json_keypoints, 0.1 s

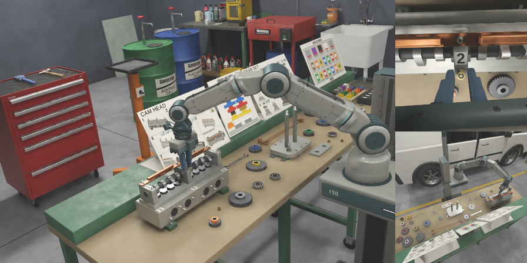R 439 -534 182, -1 0 -100, -100 -6 1, 20. Base. Camera 1350 481 906, -64 -66 -40, -69 72 -9
{"arm": {"points": [440.0, -534.2, 301.9, 459.3, -532.5, 181.8, 419.3, -535.0, 182.0]}, "base": [0.0, 0.0, 0.000]}

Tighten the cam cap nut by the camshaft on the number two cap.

{"arm": {"points": [439.7, -534.3, 302.0, 459.1, -532.5, 181.9, 419.1, -534.9, 182.1]}}
